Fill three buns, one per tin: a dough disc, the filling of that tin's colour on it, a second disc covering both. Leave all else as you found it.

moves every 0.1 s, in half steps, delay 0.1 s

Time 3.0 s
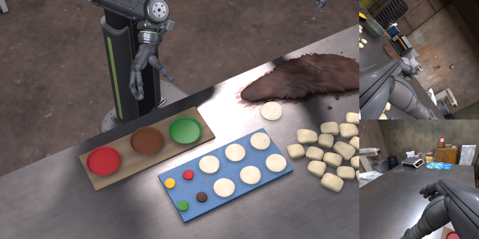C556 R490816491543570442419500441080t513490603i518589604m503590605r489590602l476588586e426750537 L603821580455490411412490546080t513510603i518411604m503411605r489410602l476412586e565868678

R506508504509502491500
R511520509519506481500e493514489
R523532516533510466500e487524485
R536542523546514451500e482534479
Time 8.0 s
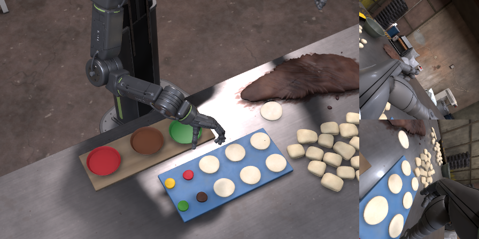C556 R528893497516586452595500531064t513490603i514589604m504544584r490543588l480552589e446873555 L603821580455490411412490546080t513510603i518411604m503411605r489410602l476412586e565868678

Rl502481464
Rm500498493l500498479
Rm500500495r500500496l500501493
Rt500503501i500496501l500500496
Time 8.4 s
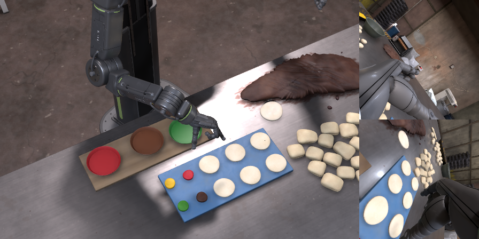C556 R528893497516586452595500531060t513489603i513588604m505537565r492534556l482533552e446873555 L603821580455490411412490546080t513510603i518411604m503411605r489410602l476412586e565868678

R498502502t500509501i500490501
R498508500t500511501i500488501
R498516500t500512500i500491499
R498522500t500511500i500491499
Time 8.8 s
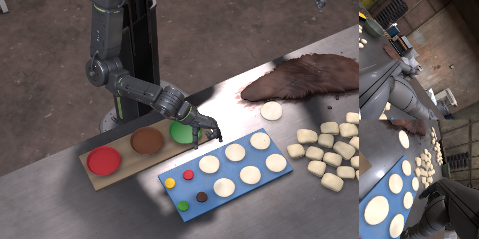C556 R528894496516586452595500531042t513501605i513575606m505537562r492534556l482533550e445873555 L603821580455490411412490546080t513510603i518411604m503411605r489410602l476412586e565868678

R500528500498502500500t500512500i500490500
R500534500t500513500i500487500
R498540500t500511500i500489500
R498540500t500509500i500495500
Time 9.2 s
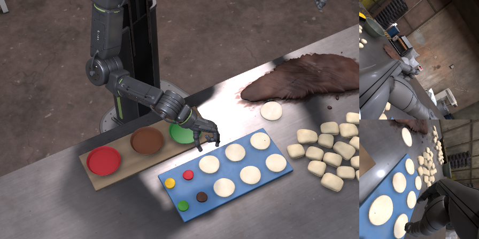C556 R528899496516586451595500531022t513515605i513562605m505537562r492534556l482533550e445873556 L603821580455490411412490546080t513510603i518411604m503411605r489410602l476412586e565868678

R498540500t500499500i500497500
R500540498t501512497i502484496m500500499r500500498l501500499
R500542498500502500500t500502500i500498500m500499500r500501500l501500500
R500540498t501512497i501490497m500500499r500500499
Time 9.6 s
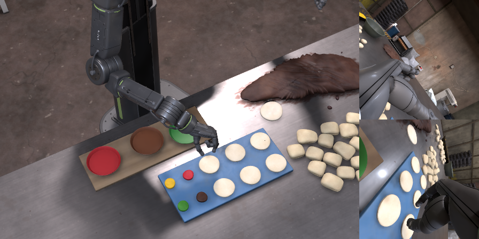C556 R528906496516586451595500530008t513523603i514551604m505537562r492534555l482533549e446874557 L603821580455490411412490546080t513510603i518411604m503411605r489410602l476412586e565868678

R498534500t499497501i498507502m500500501r500500501e509506509
R498526500i499506501
R498520500
R500514500i500503500
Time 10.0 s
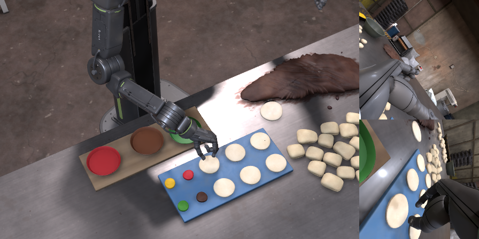C556 R528912495515586451595500530013t513521604i513558605m505537563r492534555l482533550e447875559 L603821580455490411412490546080t513510603i518411604m503411605r489410602l476412586e565868678

hold
hold
hold
R498506500
R498516498
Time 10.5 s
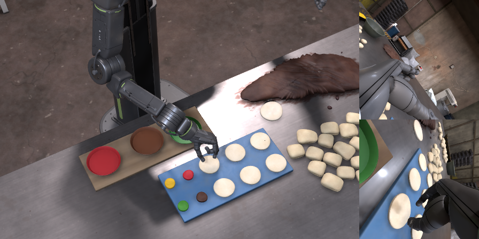C556 R528913495515586451595500530014t513520604i513558605m505537563r492534555l482533550e447875559 L603821580455490411412490546080t513510603i518411604m503411605r489410602l476412586e565868678

R498528498
R500534498
R500530498
R500522500
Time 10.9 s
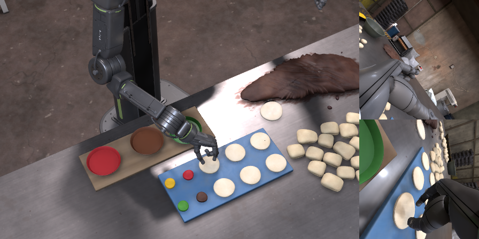C556 R528917495515586451595500530014t513520604i513558605m505537563r492534555l482533550e448875559 L603821580455490411412490546080t513510603i518411604m503411605r489410602l476412586e565868678

hold
hold
R498502502
hold
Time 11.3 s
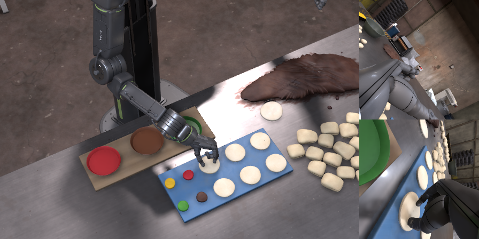C556 R528919495515586451596500530014t512520604i513558605m505537563r492534555l482533550e448875559 L603820581455490411412490546080t513510603i518411604m503411605r489410602l476412586e565868678

Rt501500500
hold
R498502500
R498506500
R498508500t501505500i500496500
hold
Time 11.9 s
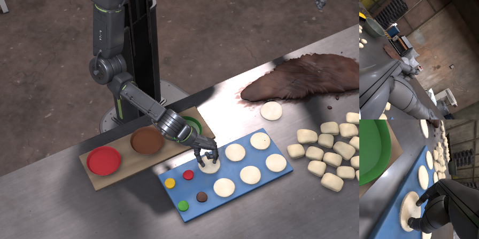C556 R528920495515586451596500530013t512521604i513558605m505537563r492534555l482533550e448875559 L603820581455490411412490546080t513510603i518411604m503411605r489410602l476412586e565868678

Ri500496500
Rt501504500i500495500
Rt501504500
Rt501504500i501495500
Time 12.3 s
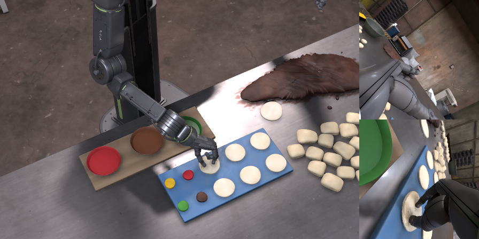C556 R528920495515586451596500530007t511525604i513554606m505537563r492534555l482533550e448875559 L603821581455490411412490546080t513510603i518411604m503411605r489410602l476412586e565868678

Rt501504500i501494500
Rt501505500i501494500
hold
Rt502506499i501493498m500500499
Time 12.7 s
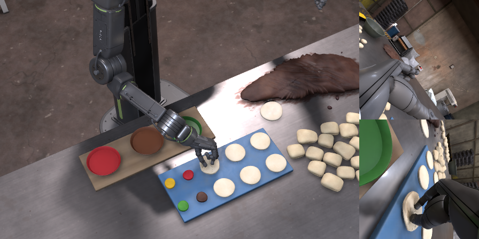C556 R528920495515586451596500530002t511528605i513550606m505537563r492534555l482533550e448875559 L603820581455490411412490546080t513510603i518411604m503411605r489410602l476412586e565868678

Rt502511497i502487496m500500497r500500498l500500498
Rt503515495i503484494
Rm500500497r500500497
Rm500500497l501500498
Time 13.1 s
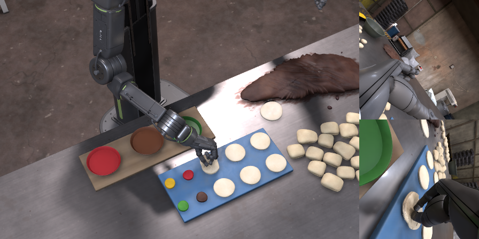C556 R528920495515586451596500530000t512532604i514546605m505537558r492534552l483533547e448875559 L603820581455490411412490546080t513510603i518411604m503411605r489410602l476412586e566868678

Rr500500498
Rm500500497r500500498l501500498
Rt502511496r500500498l500500498
Ri501489496m500500497r500500498
Rt502509497i501490496r500500498l500500498
R498496502t502508497i501492497m500500498r500500498l500501498
R498488502t502507498m500501498r500501498
R498468502i501493498
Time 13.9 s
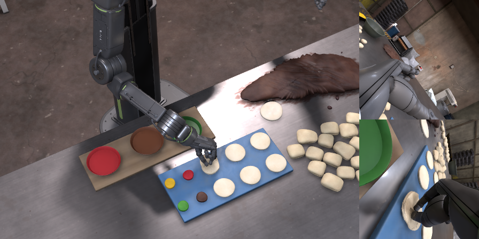C556 R528920495515586451596500530000t512532604i514545605m505537554r492534549l482534544e448875559 L603821581455490411412490546080t513510603i518411604m503411605r489410602l476412586e566868678

R494448502500502500500t502506498l500501500
R474430502500506500500i501494498m500500501r499501500e480498504
R448424504500512500500r499502500e463498515 L498498502
R413436506502522500500e441498534
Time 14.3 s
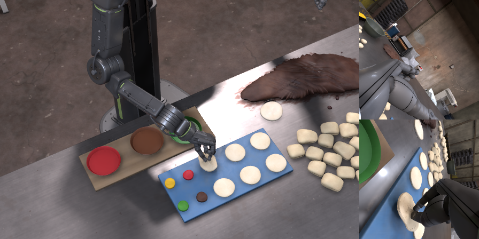C556 R525910495514586451596500527000t512532604i514545605m505538554r491535548l482535544e444875559 L603821580455490411412490546080t513510603i518411604m503411605r489410602l476412586e565868678

R385458507502530500500r500501500e426496551
R367480508502534500500e421494564
R359492509502536500500l500500501e420490572
R357498509502536500500m500499501r500500501e426486577
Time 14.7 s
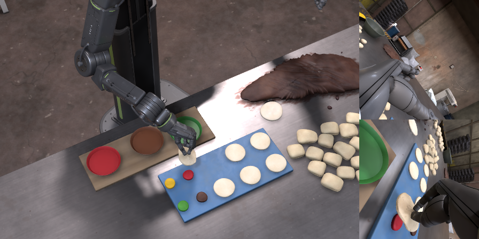C556 R505905496505587450599499510000t512532604i514545605m505538554r491536548l482535544e432874569 L603820580455490411412490546080t513510603i518411604m503411605r489410602l476412586e565868678

R355500509502536502500e432482577
R355500509502536502500
R355500509502538502500
R357500509500538500500
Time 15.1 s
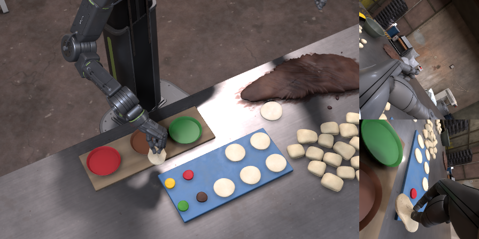C556 R481905497495587451599500490000t512532604i514545605m505537555r491536549l482535545e421870581 L603820580455490411412490546080t513510603i518411604m503411605r489410602l476412586e565868678

R357500509500538500500
R355502509500536500500e463474567
R359506509502536500500
R373524508502532500500
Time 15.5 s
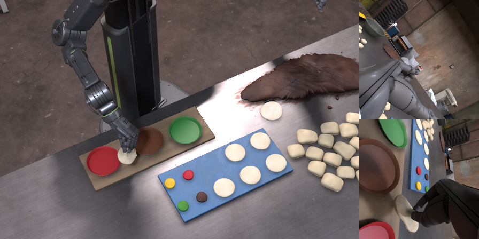C556 R458905499486588454595499470000t512532604i514545605m505537555r491536549l482535545e414866592 L603820580455490411412490546080t513510603i518411604m503411605r489410602l476412586e566868678

R397546506502528502500e479480535
R431560505500518502500e479482514
R462562503e488488503
R484548503e496496498
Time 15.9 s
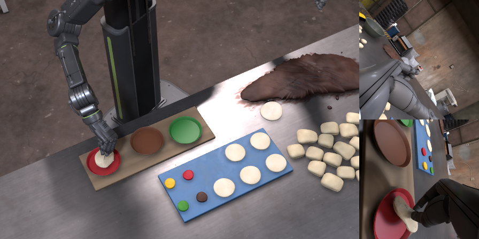C556 R444913500480588457591500458000t512532604i514545605m505537555r491536549l482535545e410863596 L603820580455490411412490546080t513510603i518411604m503411605r489410602l476412586e566868678

R496532502
hold
hold
hold
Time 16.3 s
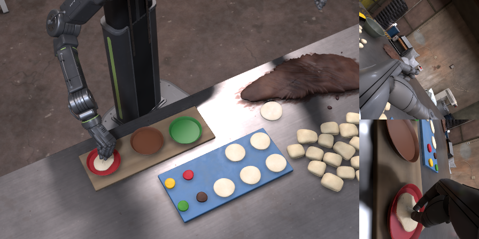C556 R444917500480588456591500458000t512532604i514545605m505537555r491536549l482535545e411863596 L603820580455490411412490546080t513510603i518411604m503411605r489410602l476412586e566868678

hold
R498500500
hold
Rt501504499i500497499m500500502r500499501l500500501
R500496502t501500500i500501500r500499503l501499502
R500494502t501498500i500504500m500500506r500500503l500499502
R500490502t501497500r500499505l501498503
R500486502m500500504
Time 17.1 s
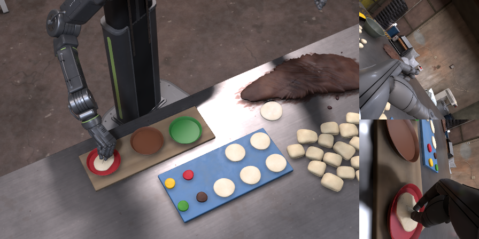C556 R444917500480588456591500458000t512531604i514547605m505537559r491535552l482534547e411863596 L603820580455490411412490546080t513510603i518411604m503411605r489410602l476412586e566868678

R500480502m500500502l501499502
R500472502i499501500
R498466500l500500501
R498462500
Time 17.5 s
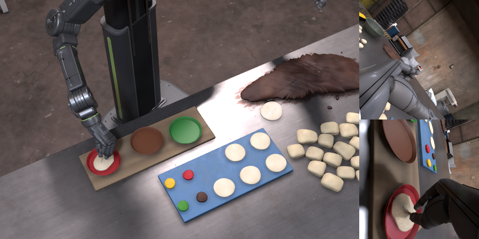C556 R444914500480588457591500458001t513529604i513549605m505537562r492534555l482532549e410862596 L603820580455490411412490546080t513510603i518411604m503411605r489410602l476412586e566868678

R498464500
R500476502
hold
hold
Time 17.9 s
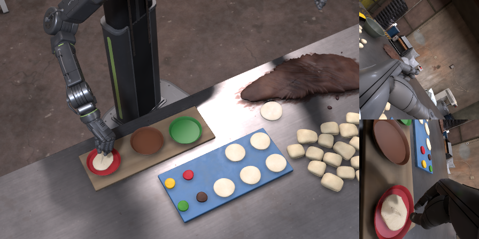C556 R444909500480588456591500458001t513529604i513549605m505537562r492534555l482532549e409861596 L603820580455490411412490546080t513510603i518411604m503411605r489410602l476412586e566868678

hold
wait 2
R512494503500498500500t500496500i500504500
R530492502500494500500t500491500i500509500
R554488504500488500500
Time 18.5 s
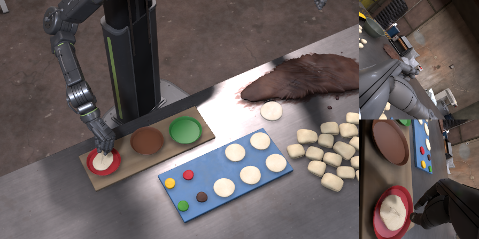C556 R444908500480588456591500458003t513527604i513551605m505537562r492534555l482532549e409861596 L603820580455490411412490546080t513510603i518411604m503411605r489410602l476412586e566868678

R574490506500482500500i499506500
R598490507498474500500
R616494509498470500500e529526464
R628496510498468500500e537530459
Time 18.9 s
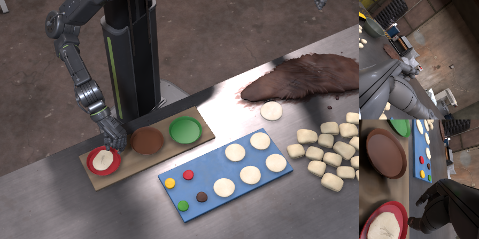C556 R457907500484587454595500468014t513520604i513558605m505537562r492534555l482532549e412864592 L603820580455490411412490546080t513510603i518411604m503411605r489410602l476412586e566868678

R634500510498468500500e542532453
R634500510498466500500e544530447
R634502510498466500500e546530443
R632502510500466498500e553528442
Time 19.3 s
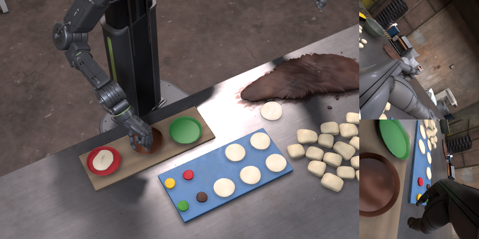C556 R480907502493587451599501486014t513520604i512558605m505537562r492534555l482532549e419869584 L603820580455490411412490546080t513510603i518411604m503411605r489410602l476412586e566868678

R632502510500466498500
R632502510500466498500
R632500510498466498500
R632502510498466498500
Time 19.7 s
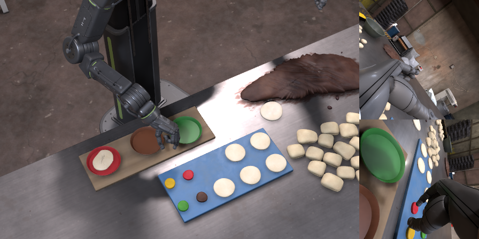C556 R502907503502587450600500505014t513520604i512558605m505537562r492534555l482532549e429873574 L603820580455490411412490546080t513510603i518411604m503411605r489410602l476412586e566868678

R632502510498466500500e581516442
R632502510498466500500
R632502510498468498500
R630502510500468498500
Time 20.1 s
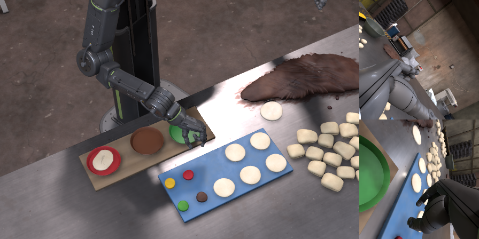C556 R524908504512586450597501524014t513520604i512558605m505537562r492534555l482532549e442876564 L603820580455490411412490546080t513510603i518411604m503411605r489410602l476412586e566868678

R626504509500468498500
R606514508500472498500
R584524506498478498500
R552530506
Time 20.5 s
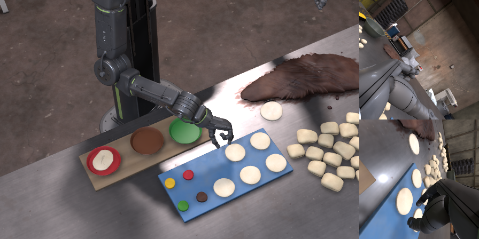C556 R544910506520586453591501540014t513520604i512558605m505537562r492534555l482532549e456874556 L603821580455490411412490546080t513510603i518411604m503411605r489410602l476412586e566868678

R526528504
R506520502
hold
hold
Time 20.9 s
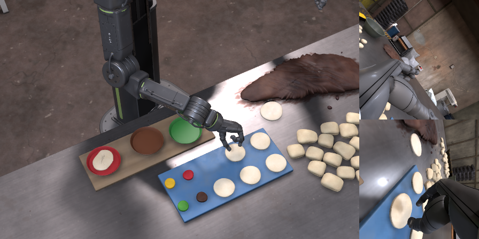C556 R549914506523585453590500544014t513520604i512558605m505537562r492534555l482532549e459874556 L603820580455490411412490546080t513510603i518411604m503411605r489410602l476412586e565868678

hold
hold
R500506498
R500514496
R502526496500498500500
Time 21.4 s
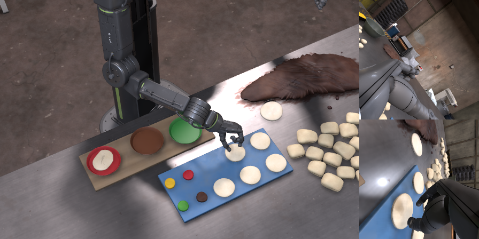C556 R550915506523586453590500544014t513520604i512558605m505537562r492534555l482532549e459874556 L603820580455490411412490546080t513510603i518411604m503411605r489410602l476412586e566868678

R500532496
R500528498e512500505
R498520500
hold
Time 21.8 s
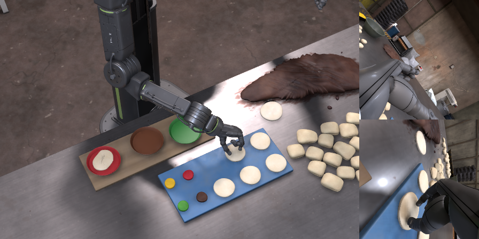C556 R550919505523585454590500545014t513520604i512558605m505537562r492534555l482532549e460874556 L603820580455490411412490546080t513510603i518411604m503411605r489410602l476412586e565868678

R498508502t501506499i501494499m500500499r500500499l500501500
Rt501511498i502489498m500500497r500500497l501501498
R498504500t502512497i502488497
Rt502510498i502490498m500500497
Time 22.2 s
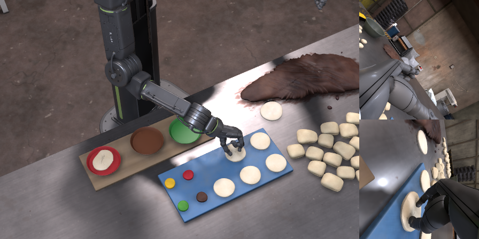C556 R550920505523585453590500545006t512526603i513553604m505537560r492534554l482533548e461874556 L603820581455490411412490546080t513510603i518411604m503411605r489410602l476412586e565868678

Rt501508498i501493498m500500497r500500498l500500498
Rt501506499i501494499r500500498
Rt501506499i501494498m500500497r500500498l500500498
Rr500500498l500500498
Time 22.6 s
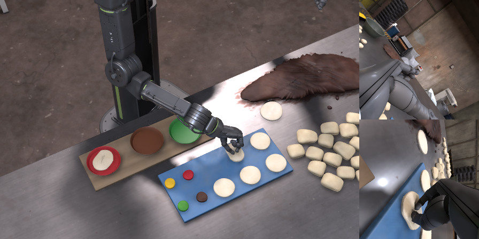C556 R550920505523585453590500545000t513532602i514547603m506537557r492534551l482533546e461874556 L603820580455490411412490546080t513510603i518411604m503411605r489410602l476412586e565868678

Rt501506499i501494498m500500498r500500498
Rm500500498r500500498l500501498
Rr500501498
Rm500501498
R498498500t501503499i500496499l500501499
R498492500t501502500i500497500r500501499
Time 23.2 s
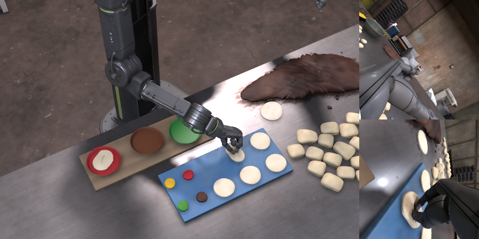C556 R550920505523585454590500545000t512534602i514546603m506537553r492535548l482534543e461874556 L603820580455490411412490546080t513510603i518411604m503411605r489410602l476412586e565868678

R496474500
R496456502
R480434504500502500500
R455422509502506500500m500500501l500500501
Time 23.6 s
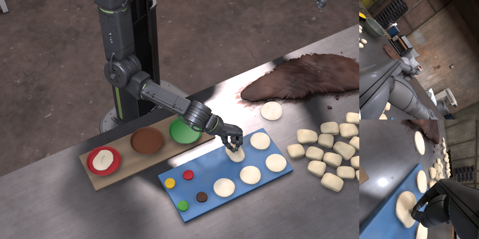C556 R549915505523586454590500544000t513534603i514545604m506538553r492535547l482535543e459874556 L603821580455490411412490546080t513510603i518411604m503411605r489410602l476412586e565868678

R421430514502510500500r500500501
R390452520504512500500e407504531
R370476524504514502500t500501500m500500501e392500544
R370490524504514502500t500498502i500502502m500499509r500498508l501498506e394496550
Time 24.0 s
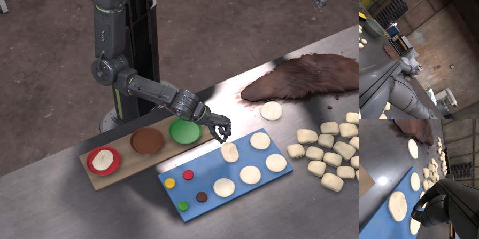C556 R534905508520586454592500539000t513534603i514545604m506538554r492535548l481535544e445875560 L603820580455490411412490546080t513510603i518411604m503411605r489410602l476412586e565868678

R407496515t500500502i500501502
Rt500501501i500499501
R484500503t500504500i500496500
Rt500504499i500496499r500501500
